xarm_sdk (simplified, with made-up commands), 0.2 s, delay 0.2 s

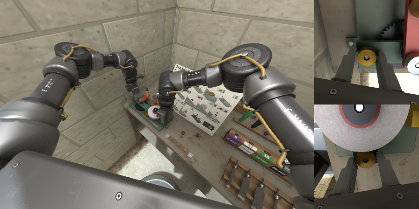R 482 47 67, 0 0 -100, 93 -37 0, 33. L 629 292 67, 0 0 -100, -70 -71 0, 33. Base. Camera 126 17 617, 64 14 -76, 21 -98 0
right.set_servo_cartesian([482.3, 46.6, 66.8, -179.8, 0.2, 68.1])
right.set_gripper_position(252)
left.set_servo_cartesian([629.2, 292.4, 67.4, -180.0, 0.1, -44.4])
left.set_gripper_position(251)
base.move(0.0, 0.0, 0.0)

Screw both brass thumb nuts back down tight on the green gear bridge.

right.set_servo_cartesian([485.2, 46.0, 67.1, -179.9, 0.2, 103.8])
left.set_servo_cartesian([628.6, 292.9, 67.5, -180.2, 0.0, -9.2])
base.move(0.1, 0.0, 0.0)
